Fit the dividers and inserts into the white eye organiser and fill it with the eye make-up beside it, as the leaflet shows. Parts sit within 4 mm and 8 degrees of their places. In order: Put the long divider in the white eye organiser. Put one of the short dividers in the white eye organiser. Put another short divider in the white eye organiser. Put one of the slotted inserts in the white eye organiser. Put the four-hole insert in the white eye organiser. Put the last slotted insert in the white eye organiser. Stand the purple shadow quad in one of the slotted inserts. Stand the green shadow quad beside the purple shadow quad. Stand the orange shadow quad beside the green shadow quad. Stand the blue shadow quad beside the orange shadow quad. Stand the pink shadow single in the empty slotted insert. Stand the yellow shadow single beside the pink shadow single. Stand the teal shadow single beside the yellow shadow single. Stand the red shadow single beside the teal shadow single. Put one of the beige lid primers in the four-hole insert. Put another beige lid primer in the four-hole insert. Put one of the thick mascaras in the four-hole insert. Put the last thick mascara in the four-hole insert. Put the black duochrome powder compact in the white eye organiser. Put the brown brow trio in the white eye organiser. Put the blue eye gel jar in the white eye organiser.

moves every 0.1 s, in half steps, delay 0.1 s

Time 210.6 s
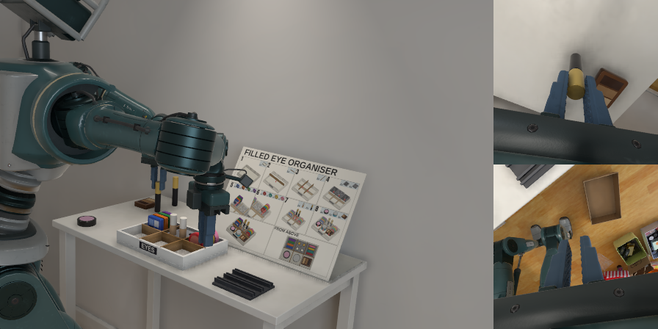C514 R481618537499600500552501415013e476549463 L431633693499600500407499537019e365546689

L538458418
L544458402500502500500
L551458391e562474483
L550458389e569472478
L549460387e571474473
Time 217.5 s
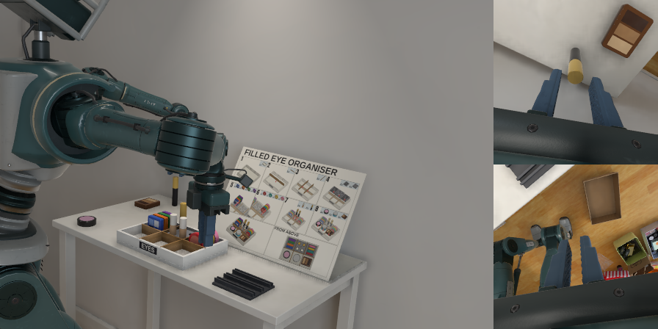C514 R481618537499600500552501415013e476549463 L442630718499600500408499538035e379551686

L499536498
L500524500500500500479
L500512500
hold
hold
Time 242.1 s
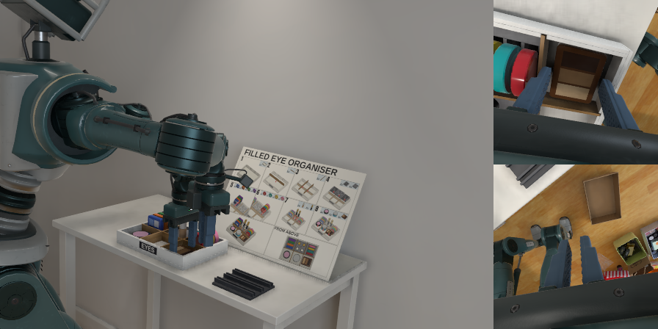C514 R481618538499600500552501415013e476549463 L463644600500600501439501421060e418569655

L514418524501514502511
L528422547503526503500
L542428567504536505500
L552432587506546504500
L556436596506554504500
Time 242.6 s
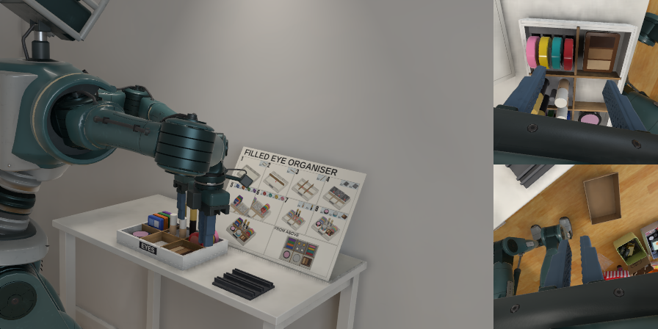C514 R481618537499600500552501415013e476549463 L470625611498600503423500436071e417559659

L558438600508558503500
L553440599508560503500
L551438600507562501500
L548438602509564501500
L540442598511566500500
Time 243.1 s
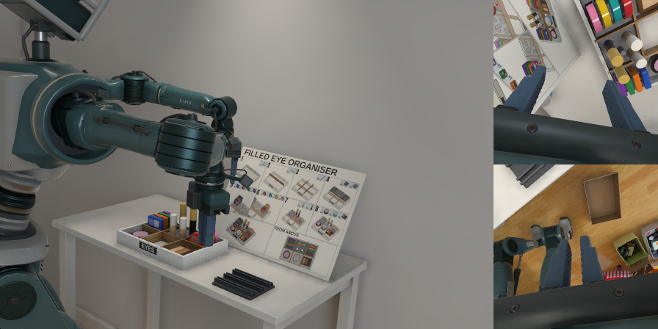C514 R481618537499600500552501415013e476549463 L484608638499600509401500485071e416549661

L535444592510566498500
L528446590508566499500
L522450586508566499500
L516454582509566496500
L512456577509566494500
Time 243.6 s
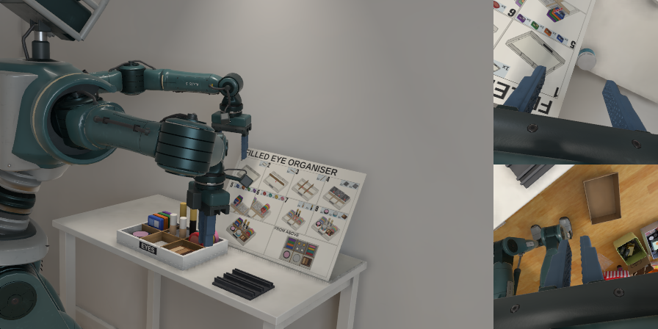C514 R481618538499600500552501415013e476549463 L491594663507599515410499544071e414542663

L504458574507566495500
L498462570506566493500
L494476561506560493500
L492496551505550496500
L495526535503536497500
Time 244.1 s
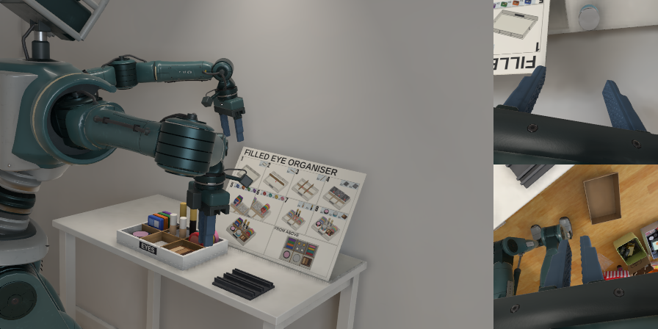C514 R481618537499600500552501415013e476549463 L490585682521597512453499588071e405540672

L498552520501522497500
L497576510
L499588503
L500594500
L500594500500500500500
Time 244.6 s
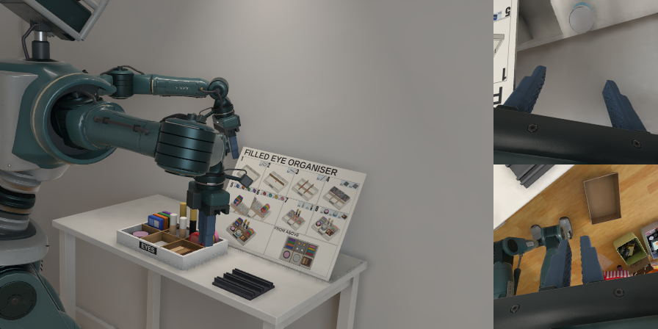C514 R481618537499600500552501415013e476549463 L490605685523597510461499592071e403550674

L500594500
L498594501
L497594499
L500592500
L502582499
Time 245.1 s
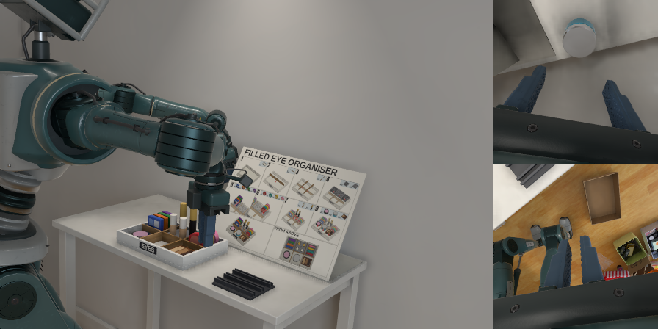C514 R481618538499600500552501415013e476549463 L490630685523597510462499592071e404562672

L500572500
L500552500
L498532501
L500514500
hold
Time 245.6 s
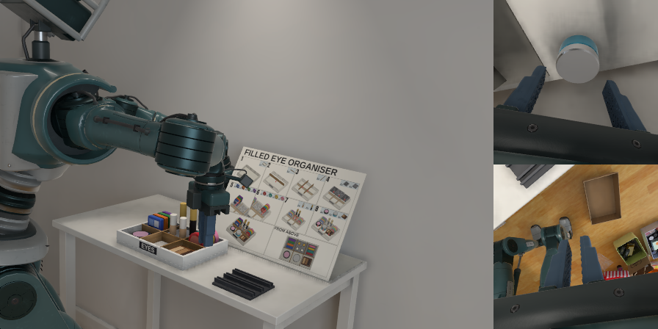C514 R481618537499600500552501415013e476549463 L489642685523597510462499592071e405568669

hold
hold
L500506500
L498514501
L498526501
L500532500
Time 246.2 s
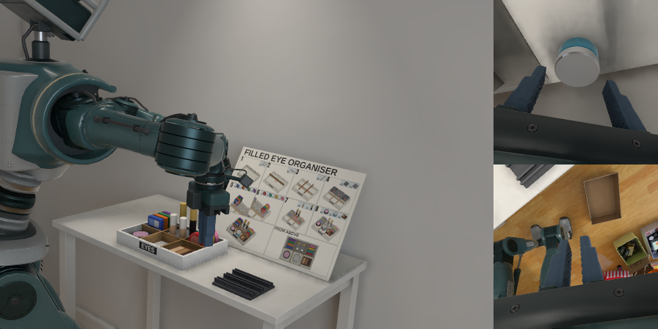C514 R481618537499600500552501415013e476549463 L489644685523597511462499592071e406569669

L499530498
L500520500500500500479
hold
hold
hold
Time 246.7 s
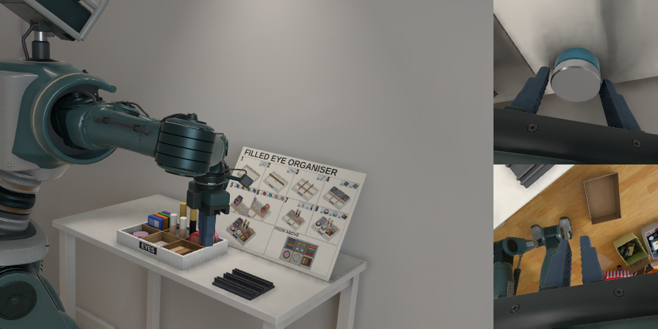C514 R481618538499600500552501415013e476549463 L489650685523597510462499592058e407572666

hold
hold
L500498500
L500490500
L500478500
L500458500
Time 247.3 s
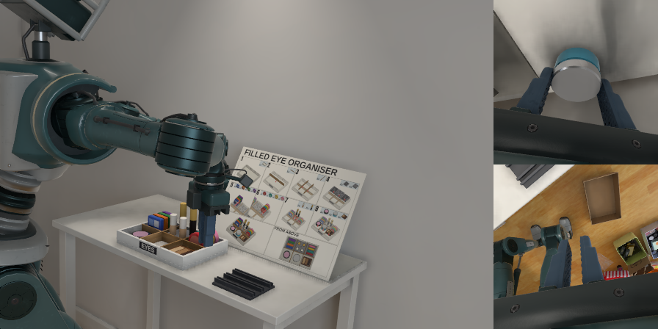C514 R481618538499600500552501415013e476549463 L489648685523597510462499592055e407571667

L500440500
L500422500
L498414494
L491412482500502500500
L479414465500504500500
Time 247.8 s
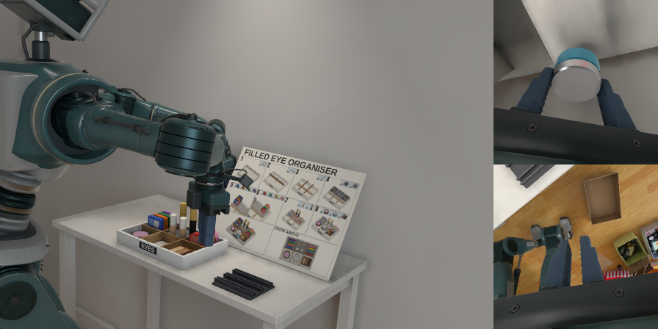C514 R481618538499600500552501415013e476549463 L489628684523597510462499593055e402561674

L467422444500506500500
L455430426500508500500e460454529
Re500498500 L446440410498510501500e465458525
L440450401498510501500
L436468396499510503500
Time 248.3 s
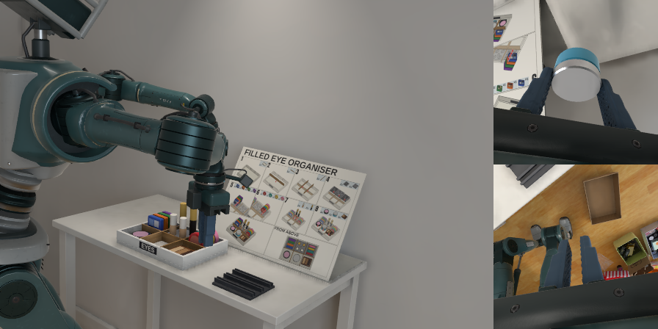C514 R481619537499600500552501415013e476548463 L479611666525596509468499595055e394551680

L435478393499512503500
L435496393499512503500
L435508388500512500500
L437526392500510500500
L436542396498510501500
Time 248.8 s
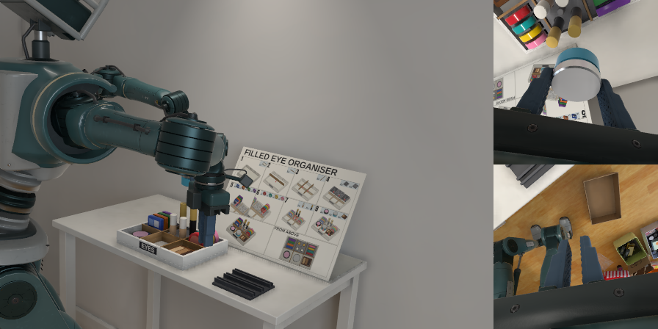C514 R481618537499600500552501415013e476549463 L461609635526596507479498598055e392548681

L441556403498510501500
L448562413498510501500e536528477
L460570432498508501500e530536479
L469576450498506501500
L482574473
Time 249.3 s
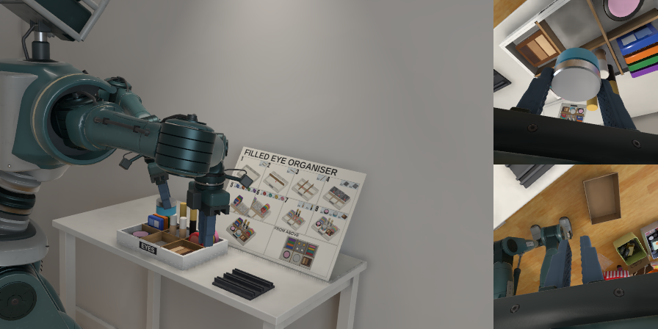C514 R481618537499600500552501415013e476549463 L449627614526597505486499599055e400558676

L493566488
L499548498
L500528500
L500512500
hold
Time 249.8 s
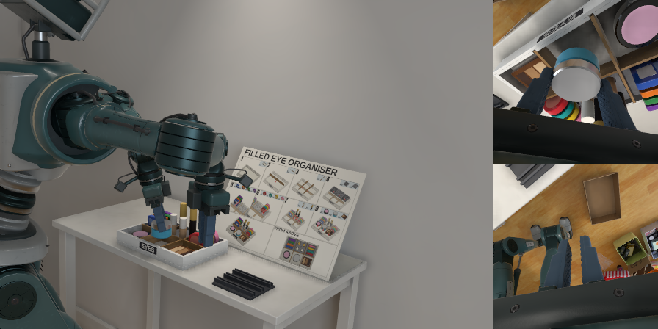C514 R481618537499600500552501415013e476549463 L448638612526597504487499599055e401565674

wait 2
L501502502
L501506502501500502500
L501510502
L500512500
L500512500
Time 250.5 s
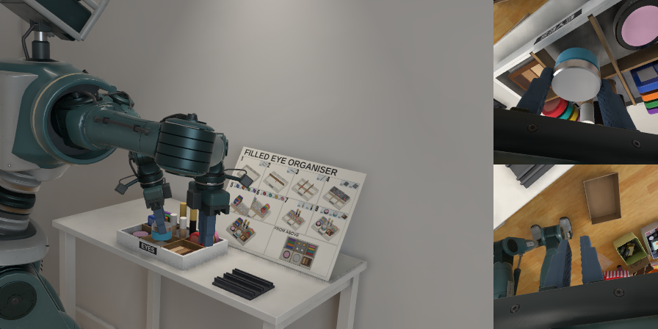C514 R481618537499600500552501415013e476549463 L448640613525597505487499599055e401565674

L500510500
L500510500
L500510500
L500510500
L500510500
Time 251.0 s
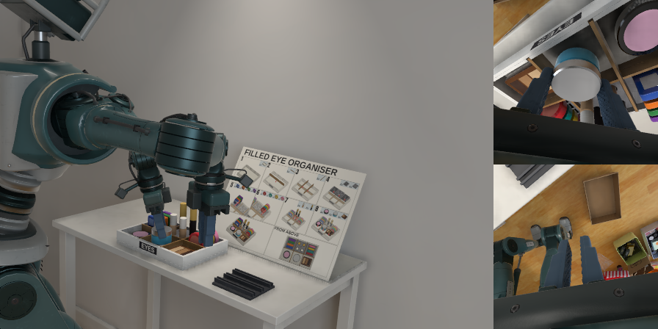C514 R481618538499600500552501415013e476549463 L448643613525597505487499599055e401568673

L500512500
L500512500
L498512501
L498510501
L500510500
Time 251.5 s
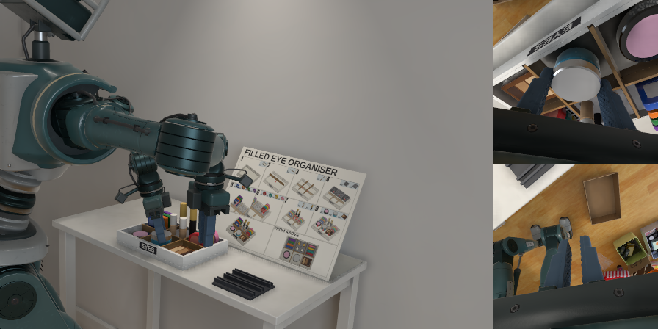C514 R481618537499600500552501415013e476549463 L448646613525597505487499599055e401569673

L502510499
hold
L500500500
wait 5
L500500500500500500510
L500500500500500500505
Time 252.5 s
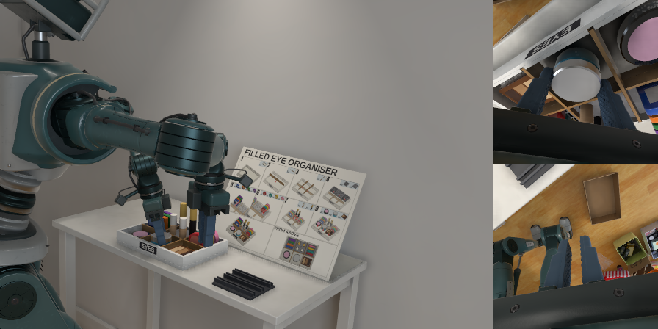C514 R481618537499600500552501415013e476549463 L448647613525597505487499599055e401570673

hold
hold
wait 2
L500492500
L500480500
L498462501500498500500
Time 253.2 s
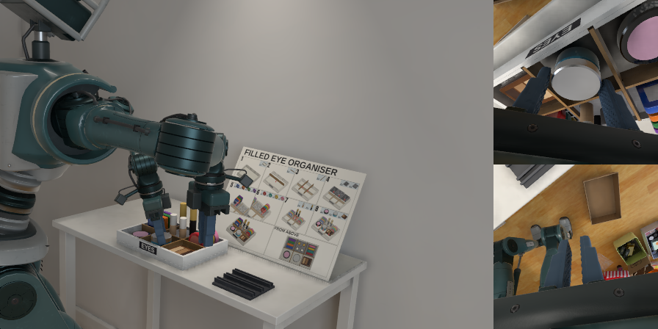C514 R481618538499600500552501415013e476549463 L448645613525597505487499599060e401569673

L492450507500496500500
L479444522499486503500
L464444538498474505500
L443456558497460508500
L427466575496450510500
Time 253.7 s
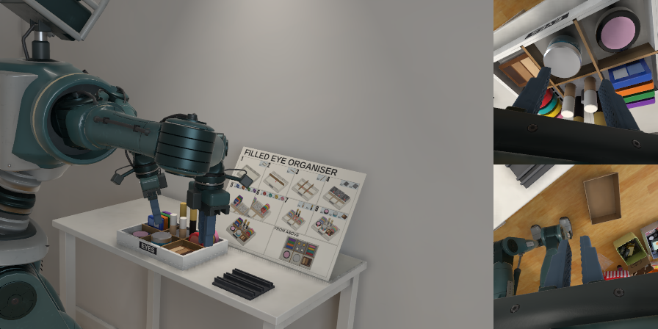C514 R481618537499600500552501415013e476549463 L440632620521597507468500595060e392561680

L418472585494442513500
L416474586494440511500
L415476588494440511500
L415476588491440510500
L417476588490440508500
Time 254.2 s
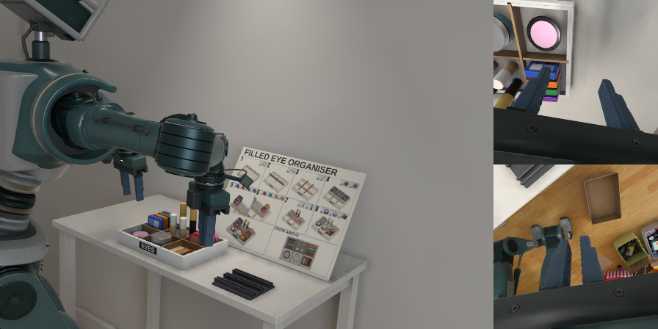C514 R481618537499600500552501415013e476549463 L417624643507599508424501565060e360556689

L418476585490442508500
L426478578490448508500
L440482565492456507500
L461486546495470504500
L475492528499482503500
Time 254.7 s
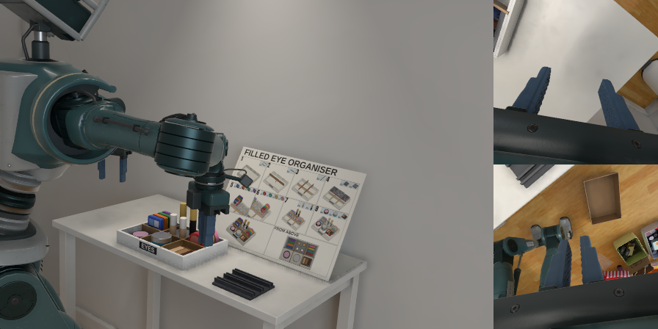C514 R481618537499600500552501415013e476549463 L399619661500600501404500526060e329553685

L488498513501492502500
hold
L500500500500500500500
hold
hold
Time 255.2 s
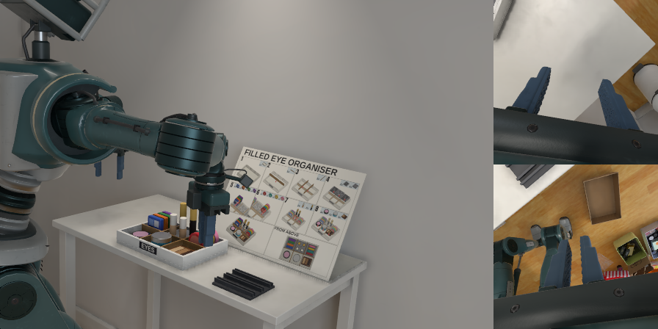C514 R481618537499600500552501415013e476549463 L398619663500600501403499523060e327553684

hold
hold
hold
hold
hold
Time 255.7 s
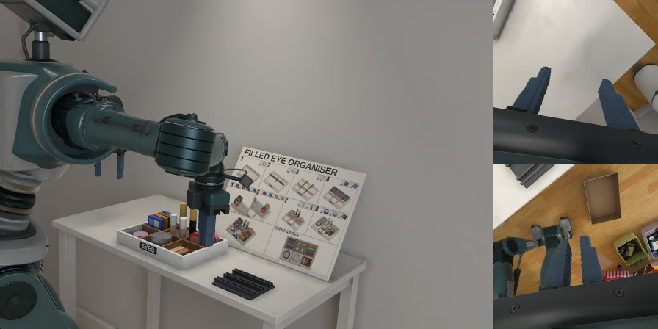C514 R481618537499600500552501415013e476549463 L398619663500600501403499523060e327553684

hold
hold
hold
hold
hold
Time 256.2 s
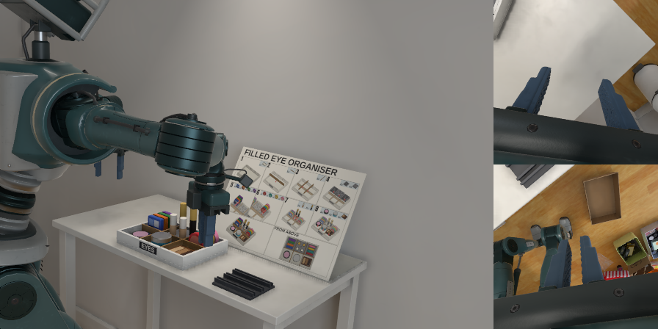C514 R481618537499600500552501415013e476549463 L398619663500600501403499523060e327553684

done
